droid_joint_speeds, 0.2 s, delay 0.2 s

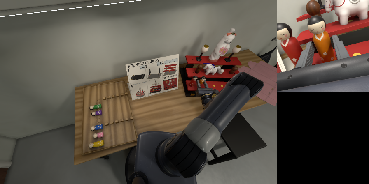R joints 42 82 79 132 78 14, 607 -275 124, 100 7 1, 7 -100 0, 42. Torso joints 573. Base. Head 6 57. Camera 11 159 825, 54 6 -84, 10 -99 0

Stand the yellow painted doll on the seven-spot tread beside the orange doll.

[0.15, -0.04, 0.21, -0.12, 0.15, -0.10, 0.62, 0.000, 0.000, 0.000, 0.00, 0.00, 0.00]
